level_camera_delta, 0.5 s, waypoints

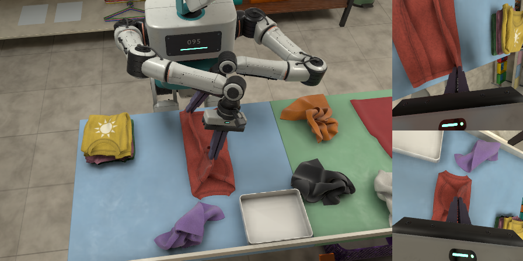R 48 1021 663, -23 93 -30, -95 -27 -12, 3. L -33 1073 907, -51 86 -7, -85 -51 -11, 3. Base. Camera 1115, -1 80 60, 100 1 0

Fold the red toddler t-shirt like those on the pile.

R524544504492498506501 L510513501498500514497
